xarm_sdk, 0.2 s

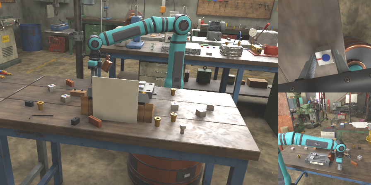R 365 -425 31, 0 0 -100, -98 -20 0, 42. Base. Camera 1651 324 524, -88 -31 -36, -35 94 5
arm.set_servo_cartesian([364.8, -425.4, 31.4, 179.9, -0.1, -78.4])
arm.set_gripper_position(323)
base.move(0.0, 0.0, 0.0)

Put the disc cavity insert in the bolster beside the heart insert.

arm.set_servo_cartesian([364.8, -425.7, 31.1, 179.9, 0.0, -78.4])
arm.set_gripper_position(0)
